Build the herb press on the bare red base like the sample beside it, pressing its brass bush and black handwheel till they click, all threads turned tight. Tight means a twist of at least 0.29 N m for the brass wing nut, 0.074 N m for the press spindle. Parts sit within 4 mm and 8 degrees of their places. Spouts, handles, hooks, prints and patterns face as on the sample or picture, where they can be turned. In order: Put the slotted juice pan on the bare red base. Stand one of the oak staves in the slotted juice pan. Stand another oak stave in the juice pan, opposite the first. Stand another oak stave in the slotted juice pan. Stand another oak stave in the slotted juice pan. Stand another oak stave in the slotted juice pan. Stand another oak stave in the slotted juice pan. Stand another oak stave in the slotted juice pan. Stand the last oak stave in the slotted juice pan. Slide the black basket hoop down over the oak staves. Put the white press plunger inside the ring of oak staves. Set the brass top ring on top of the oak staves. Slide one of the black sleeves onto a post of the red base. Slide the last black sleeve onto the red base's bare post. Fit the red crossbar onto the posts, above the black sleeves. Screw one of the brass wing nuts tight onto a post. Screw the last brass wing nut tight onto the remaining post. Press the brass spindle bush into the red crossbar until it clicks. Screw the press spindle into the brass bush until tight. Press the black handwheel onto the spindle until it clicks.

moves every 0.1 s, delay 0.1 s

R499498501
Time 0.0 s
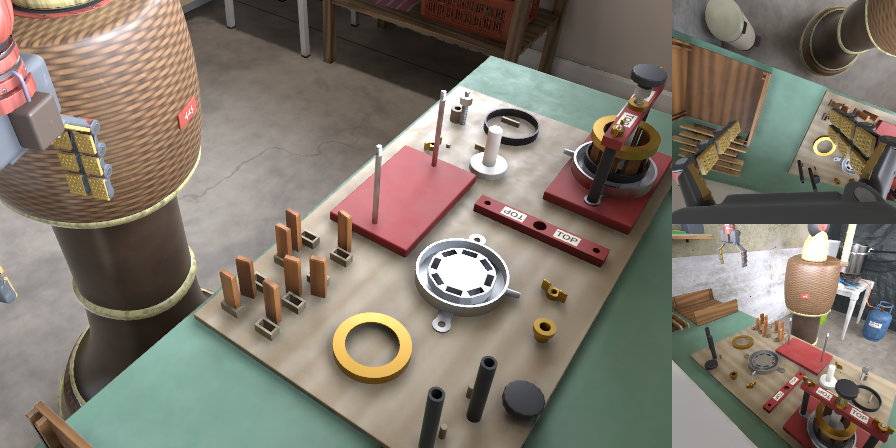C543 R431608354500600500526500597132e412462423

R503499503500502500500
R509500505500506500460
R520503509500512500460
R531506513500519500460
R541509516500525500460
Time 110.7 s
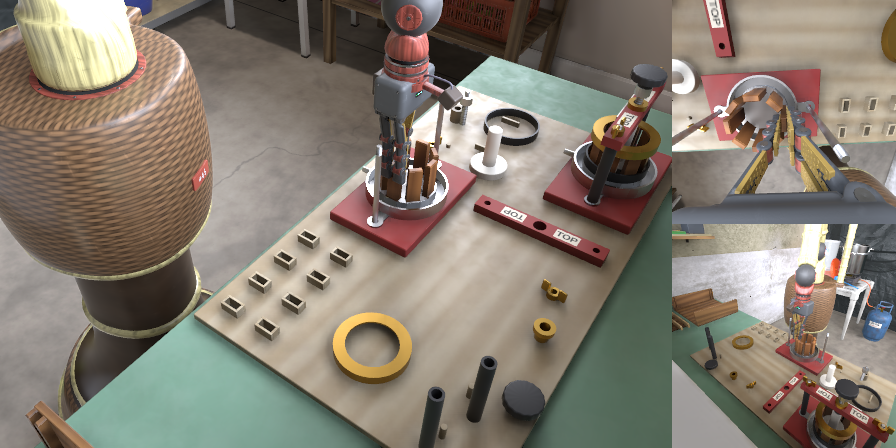C543 R524664454500600500439500421009e465509465

R498500499
hold
R499499499
R499499499500500500510
R499499499500500500509
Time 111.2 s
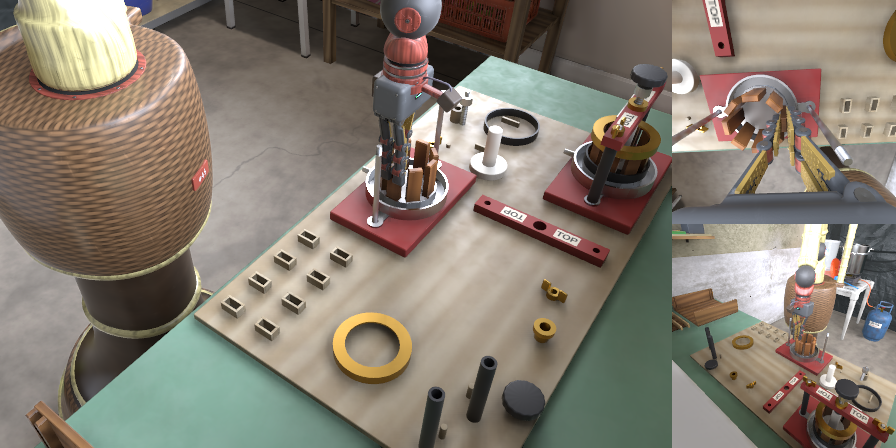C543 R524665454500600500439500421009e465509465

R499498499
hold
hold
hold
hold
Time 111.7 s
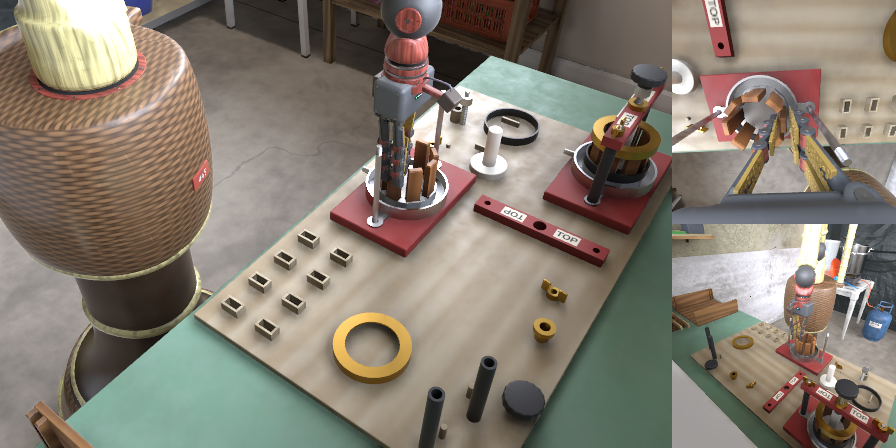C543 R524665454500600500439500421018e465509465

hold
R499494500
R499487500
R499474500
R499463500
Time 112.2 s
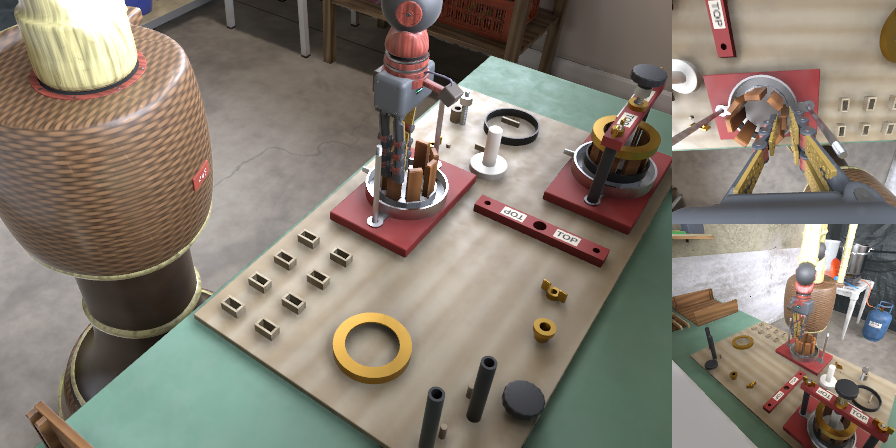C543 R524662454500600500439500421018e464508465

R502453500
R506450502500500500540
R514456506500500500540
R522468511500500501540
R532487517501500501540
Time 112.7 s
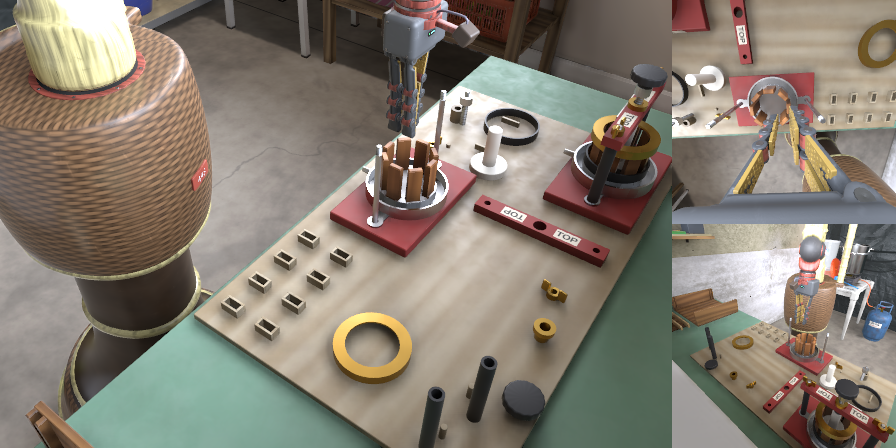C543 R528639456501600500439500421019e453497468

R539502521501500500540
R541513526500500500540
R541516528500500499540
R540517531500500499540
R539517532501500499540
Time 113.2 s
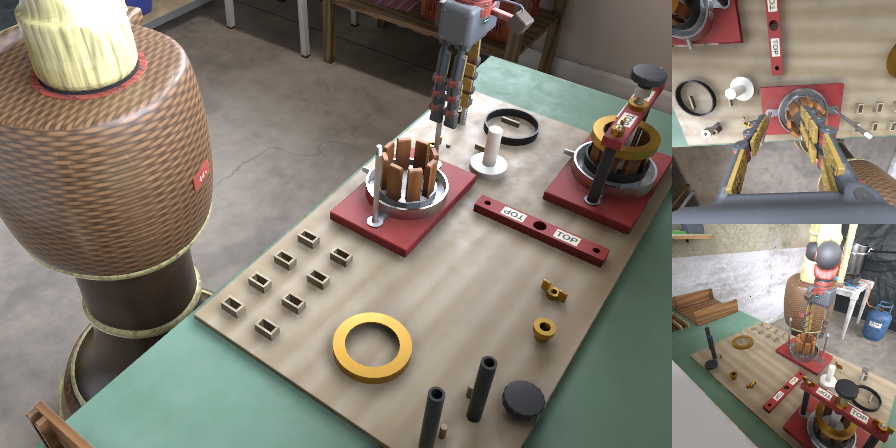C543 R549643469499600500439499421059e466505473

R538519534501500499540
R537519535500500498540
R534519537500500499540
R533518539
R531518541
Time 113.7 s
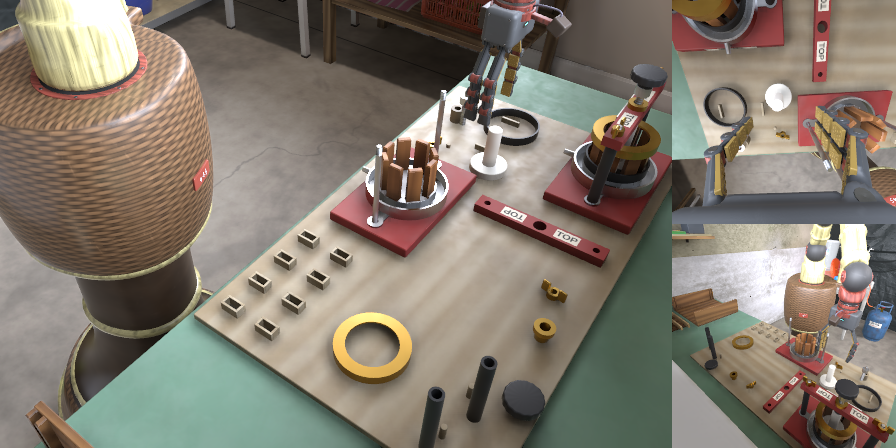C543 R569653488499600500439499421104e482521482

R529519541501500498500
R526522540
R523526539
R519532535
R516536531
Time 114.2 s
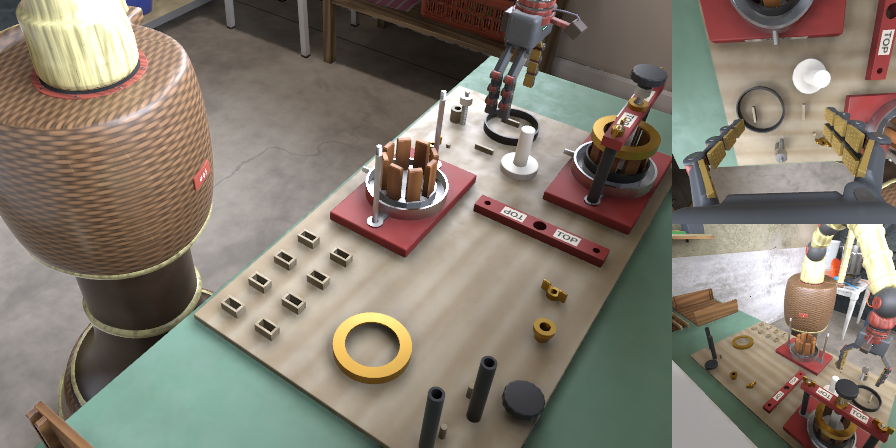C543 R583666509499600500439499421122e494539493

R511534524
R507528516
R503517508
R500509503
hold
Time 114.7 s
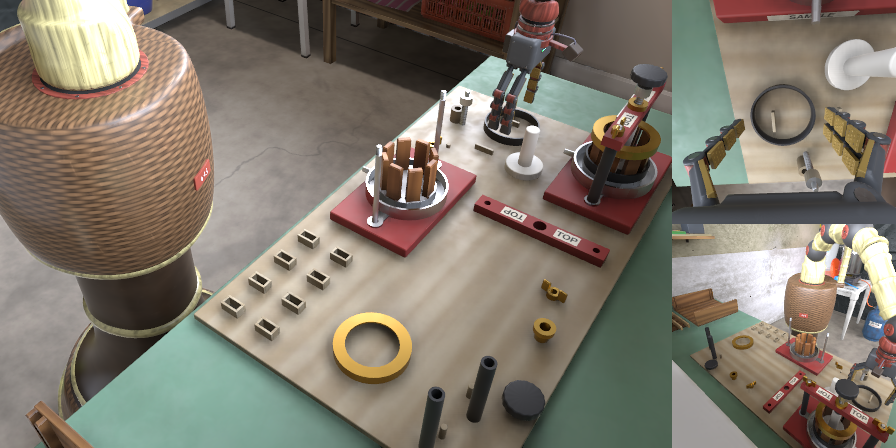C543 R589681519500600500439500421122e500556499

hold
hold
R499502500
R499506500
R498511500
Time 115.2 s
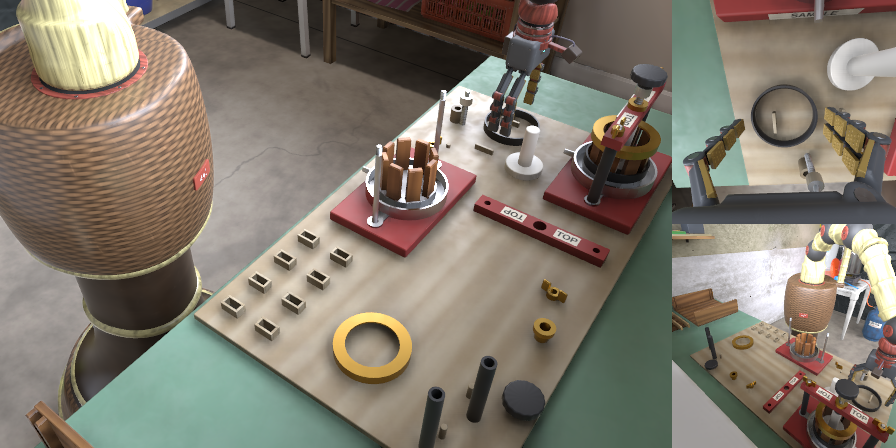C543 R589682519500600500439500421122e500557500

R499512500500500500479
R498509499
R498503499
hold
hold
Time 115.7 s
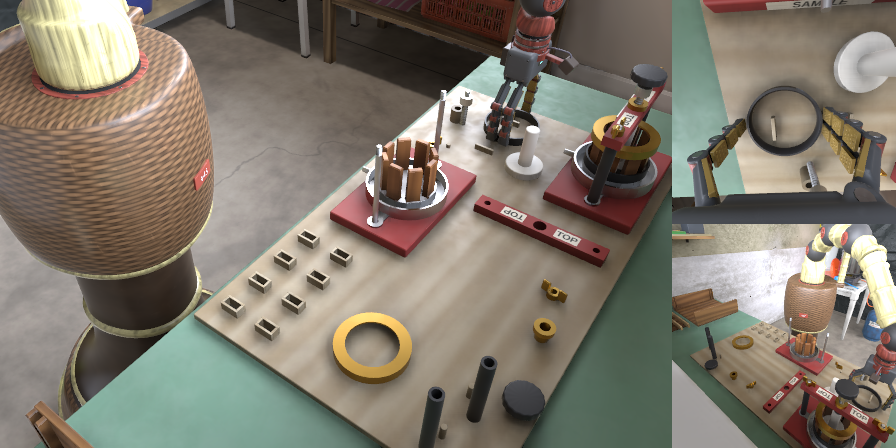C543 R589687519500600500439500421114e501561500

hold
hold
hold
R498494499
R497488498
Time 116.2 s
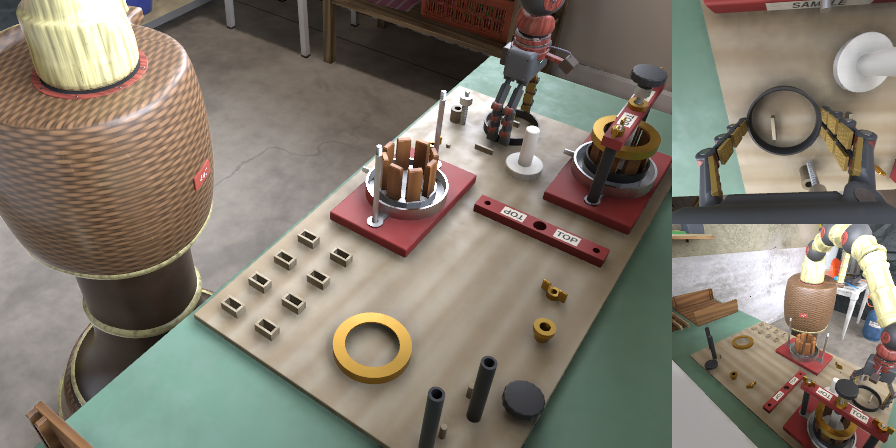C543 R589687519500600500439500421109e501561500

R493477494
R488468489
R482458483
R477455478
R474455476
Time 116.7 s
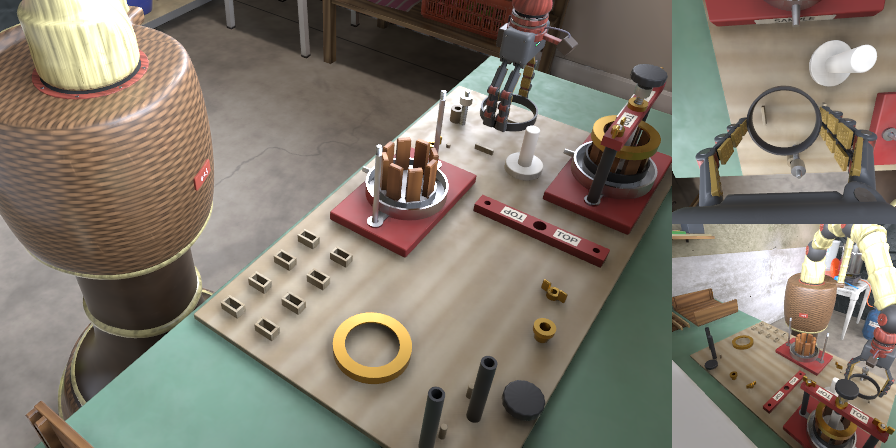C543 R583673514501600501439501421109e497548497

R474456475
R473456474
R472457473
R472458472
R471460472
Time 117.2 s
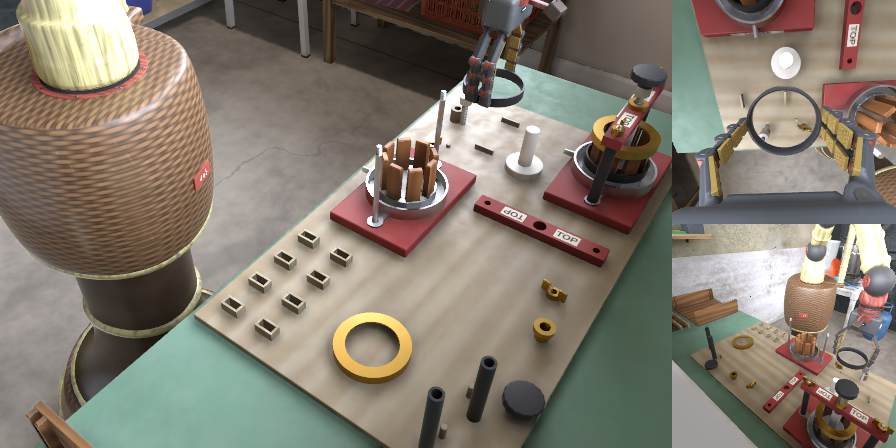C543 R569651501501600501439501421109e484523490

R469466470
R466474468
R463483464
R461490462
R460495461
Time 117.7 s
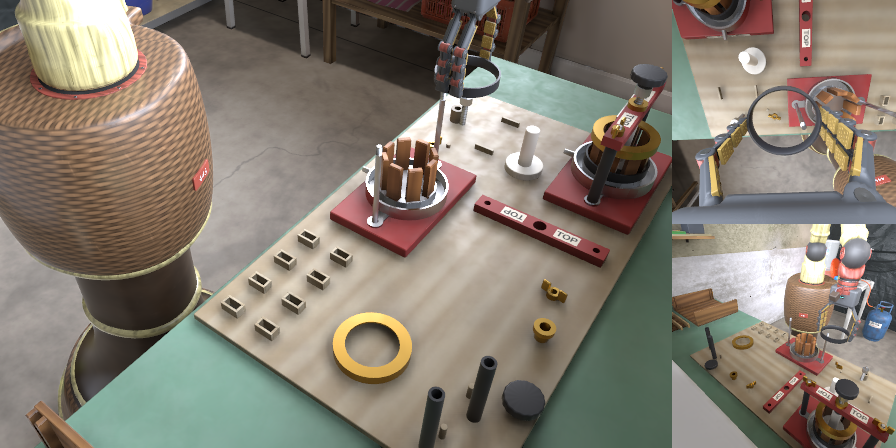C543 R552638484501600501439501421109e469507481

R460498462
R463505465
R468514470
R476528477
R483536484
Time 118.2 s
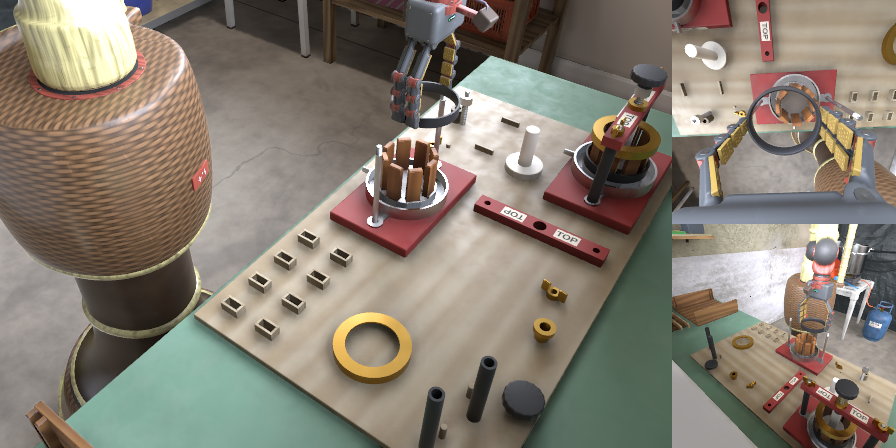C543 R534642466500600501439501421109e458500473

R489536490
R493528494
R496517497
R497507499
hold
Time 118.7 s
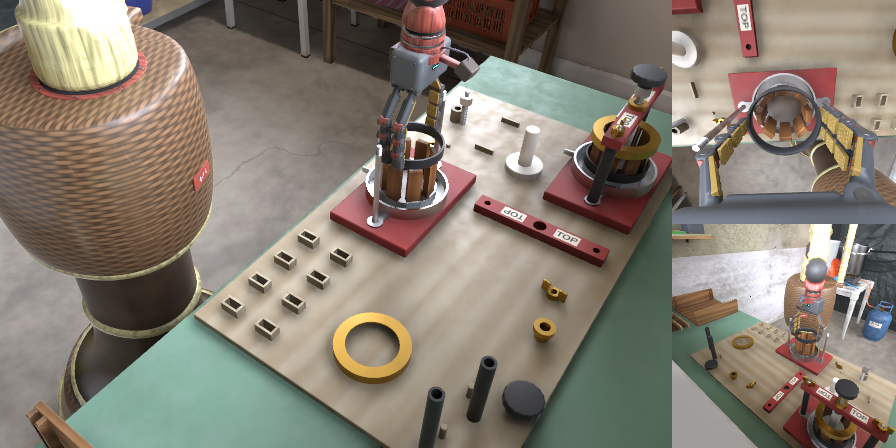C543 R530658463500600500439500421109e464507470

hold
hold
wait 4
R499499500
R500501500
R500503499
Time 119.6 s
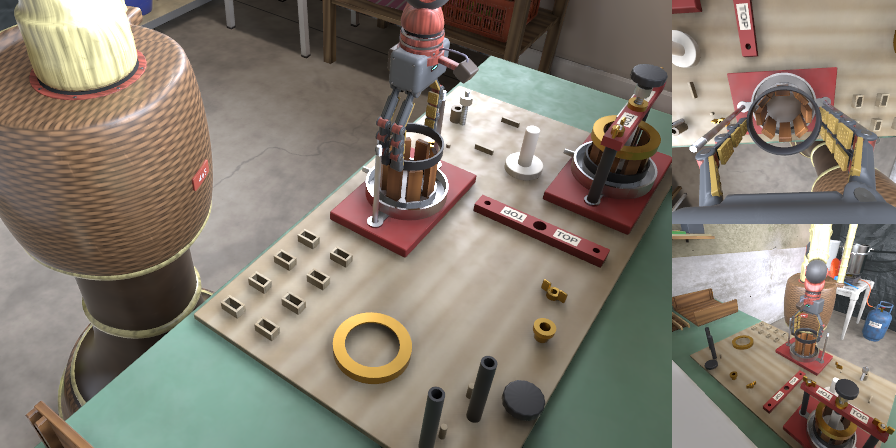C543 R530658463500600500439500421109e464507470

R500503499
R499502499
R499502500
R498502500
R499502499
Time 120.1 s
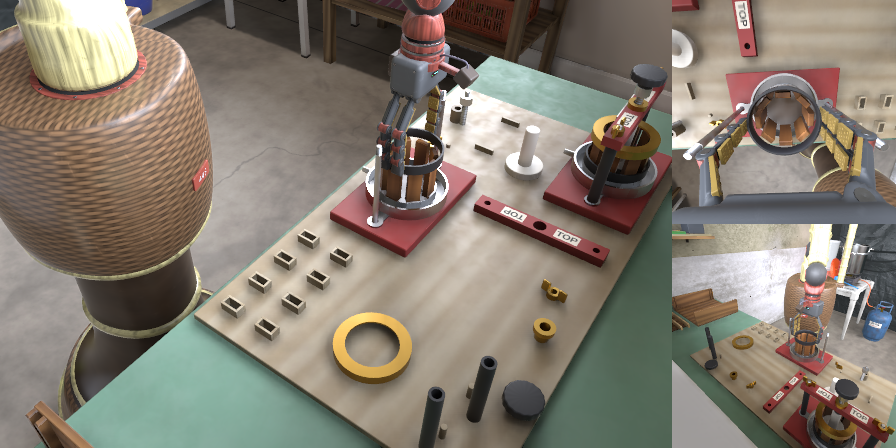C543 R530661463500600500439500421109e466509470

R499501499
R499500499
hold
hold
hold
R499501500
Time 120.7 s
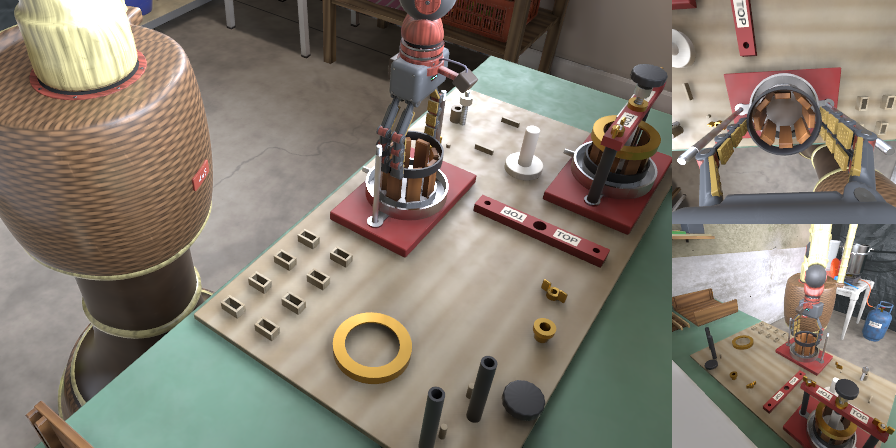C543 R530662463500600500439500421109e467510470

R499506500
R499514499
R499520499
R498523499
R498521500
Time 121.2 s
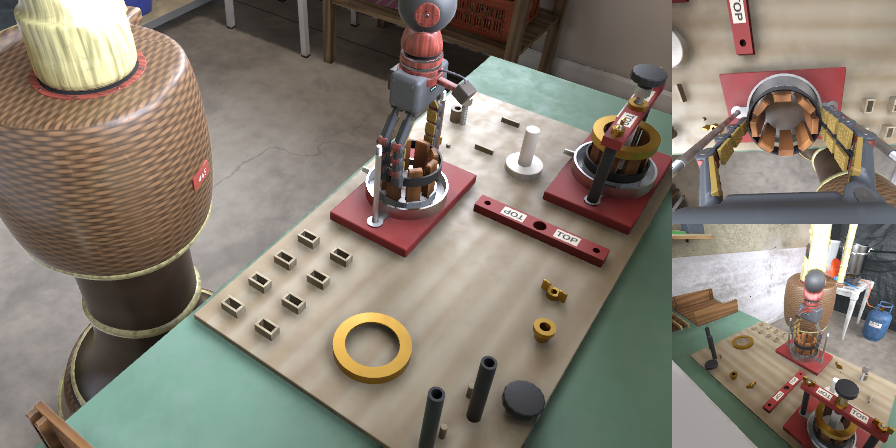C543 R530668463500600500439500421109e470513469

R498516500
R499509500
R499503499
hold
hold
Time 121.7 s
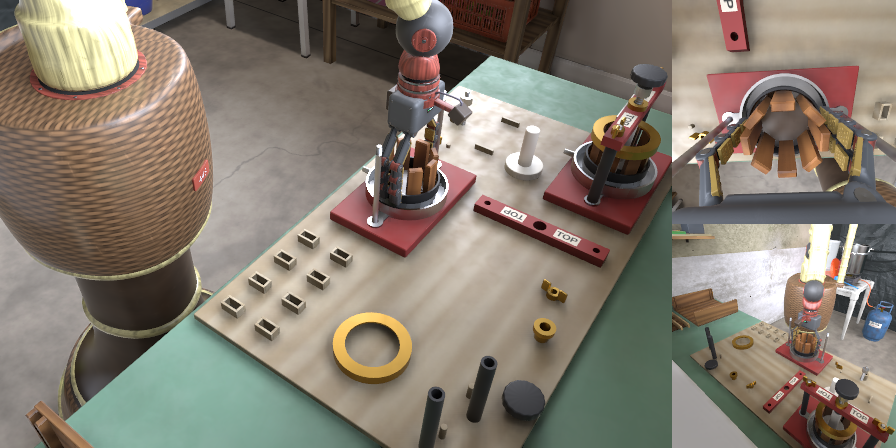C543 R530676463500600500439500421109e474519469

hold
R499499500500500500510
R499498500
hold
hold
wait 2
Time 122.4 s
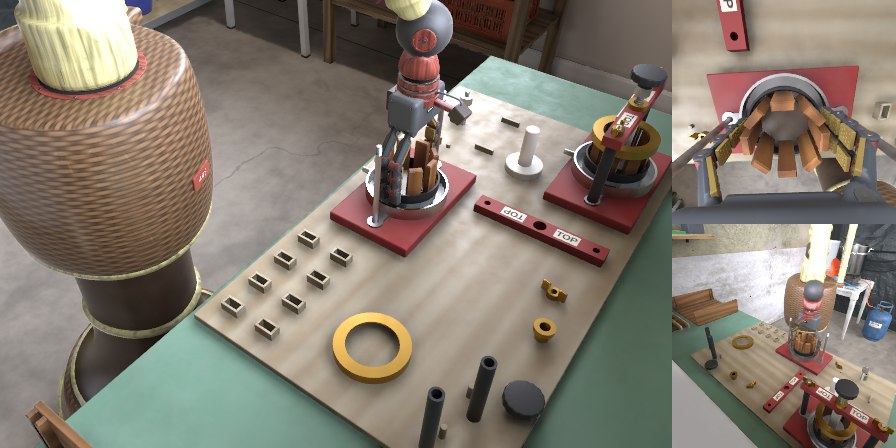C543 R530676463500600500439500421115e474519469

hold
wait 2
R499494499
R498487499
R499474499
R499463499
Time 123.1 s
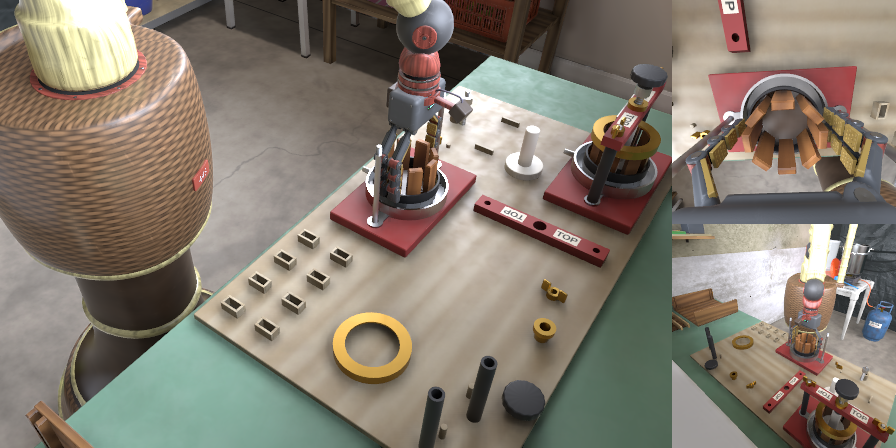C543 R530674463500600500439500421119e473517469

R500452500
R500447500
R504447502
R510450506500500501460
R521461512500500501460
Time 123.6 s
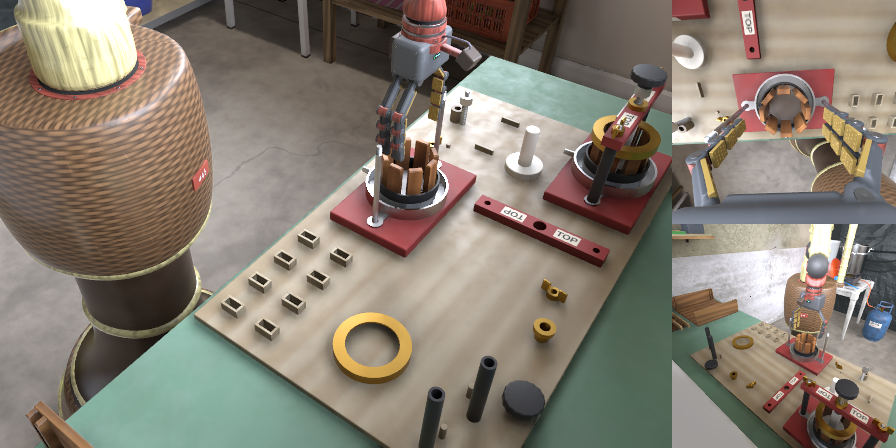C543 R531651463501600500439500421119e461503471

R531473517500500500460
R538491521
R541505523501500500460
R540517523501501500460
R540523523500501499460
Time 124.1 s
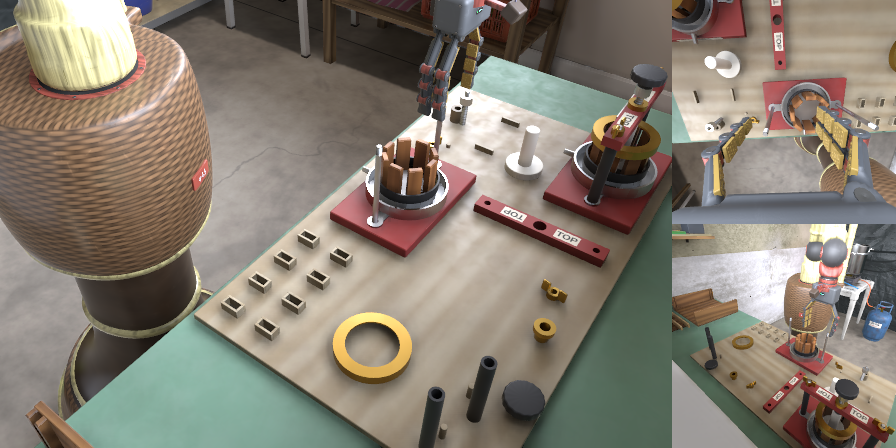C543 R547641473499600500439499421098e466505475

R538527523500500499460
R536526522501500499460
R530523517501500498500
R522519512
R512512507
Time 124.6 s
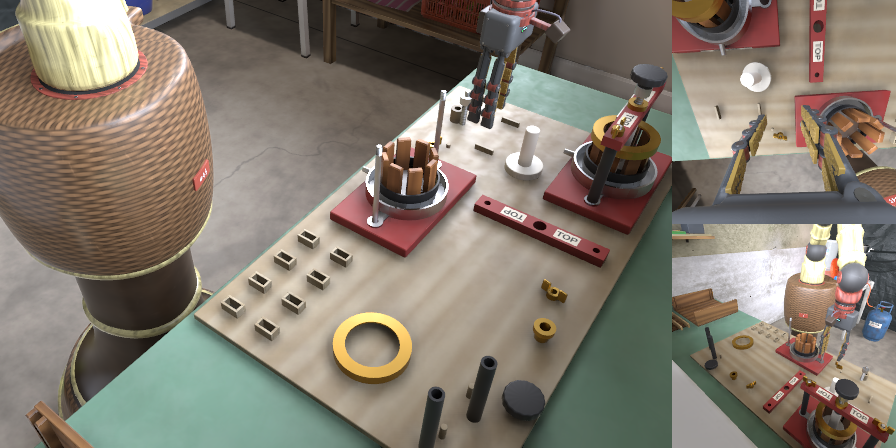C543 R567654484499600500438499421052e483522481

R504506503
hold
R499499499
hold
hold
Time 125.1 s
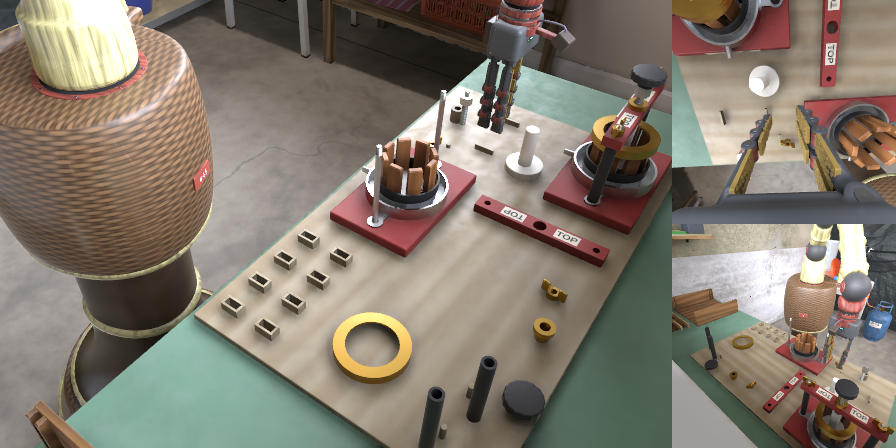C543 R571659486500600500438500421039e486526482

R505498500
R512496500
R524495500
R531496499
R531498499
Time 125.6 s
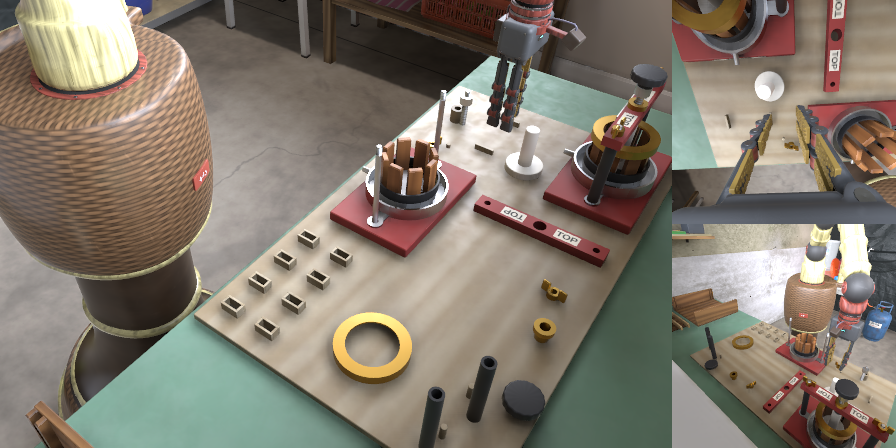C543 R576658486500600500438500421039e489529482

R524500499
R514500499
R506499500500501499500
hold
hold
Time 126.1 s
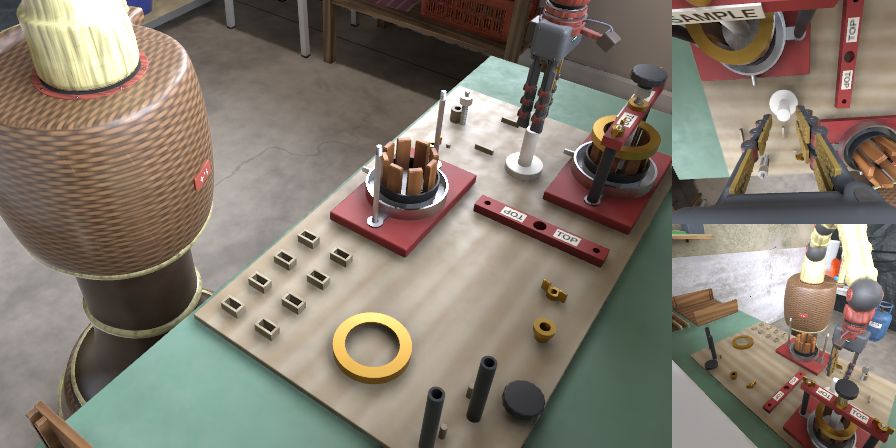C543 R588658486500600500438500421039e495538482

R498499499
hold
hold
hold
R499501499
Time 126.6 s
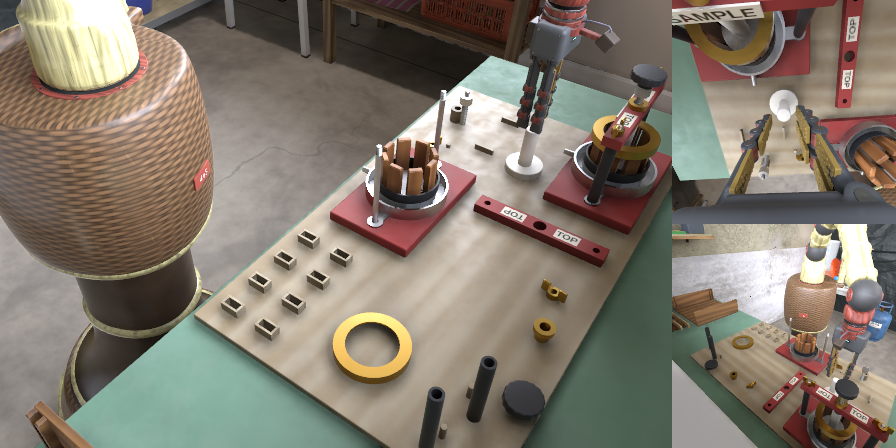C543 R588659486500600500438500422039e495538482

R499505499500499500500
R499509499
R499512500
R498513500
R498513500500500499477
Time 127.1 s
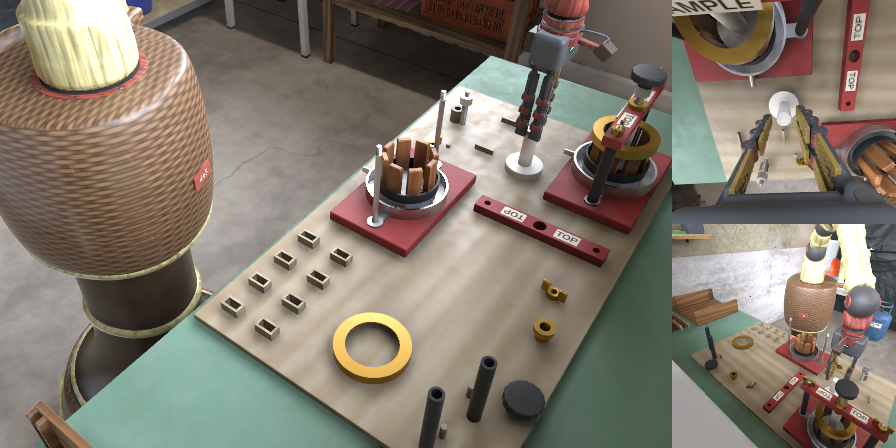C543 R588664486500600500438500421039e496541482

R498509499
R498504499
hold
hold
hold
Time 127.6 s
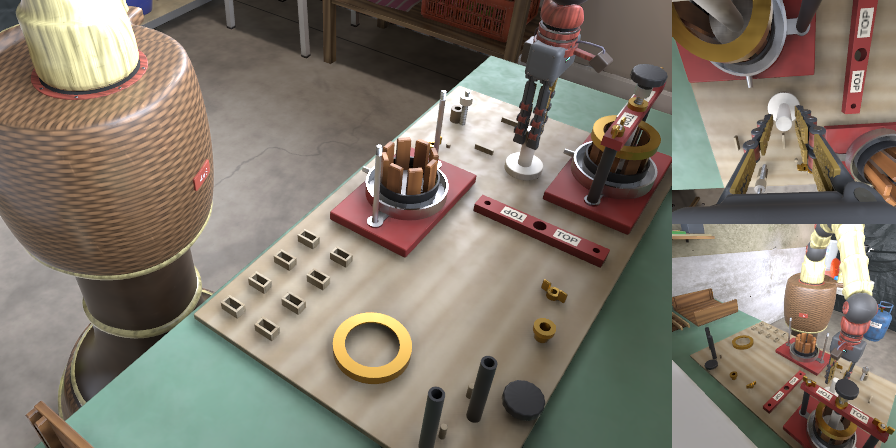C543 R588667486501600500438500421032e497543482

hold
hold
hold
hold
R499498499500500500490
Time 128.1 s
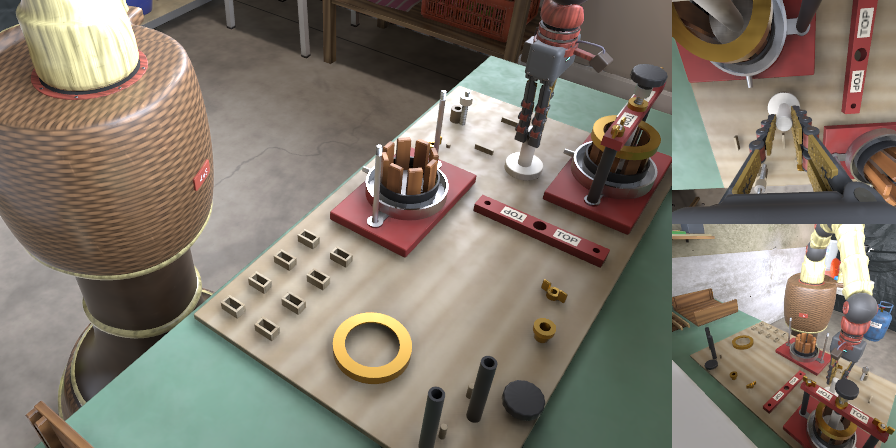C543 R588667486500600500438500421024e497543482

hold
hold
hold
hold
hold
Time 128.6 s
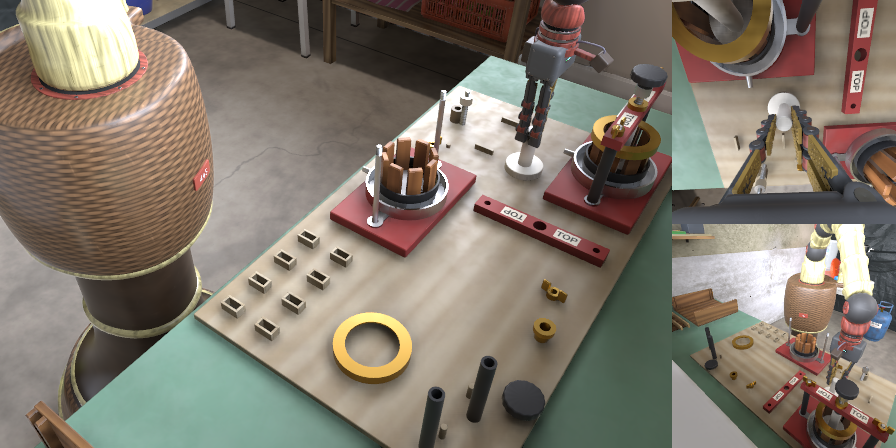C543 R588667486500600500438500421023e497544482

R498494499
R496490498
R492482493
R486476486
R480471478
R472471473
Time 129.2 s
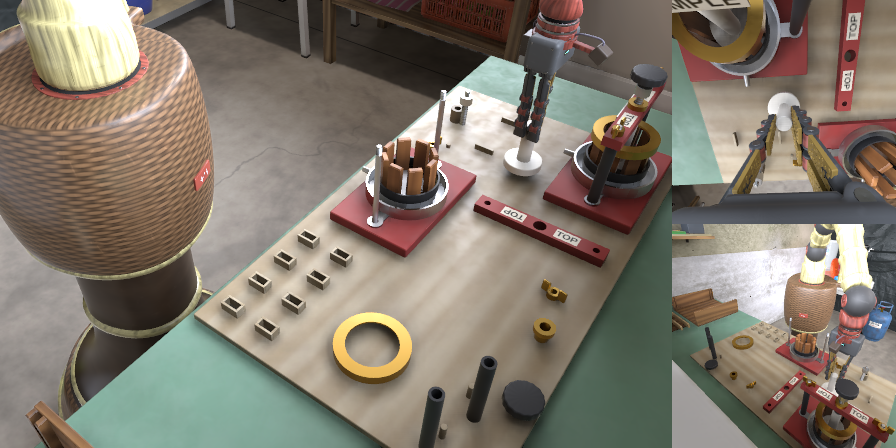C543 R585662484501600500438500421023e494537481

R467472472
R465471473
R463472476
R462472479
R459473482
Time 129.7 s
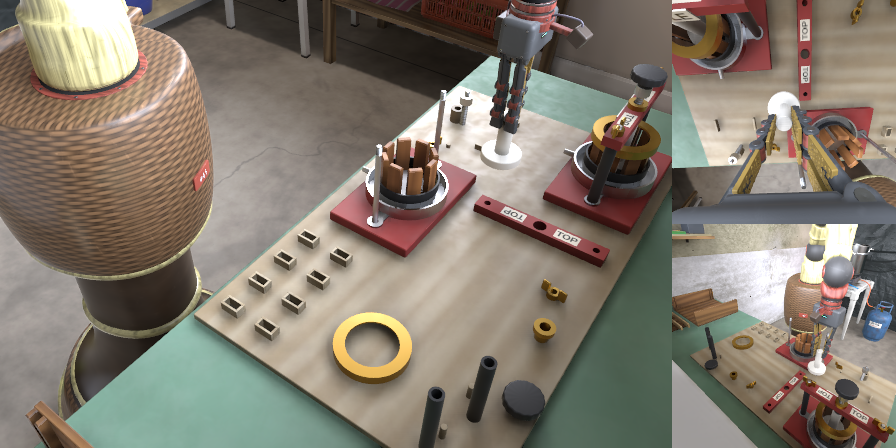C543 R569648470501600500438501421023e481519474

R457474485
R454480488
R453486491
R452492495
R455496498
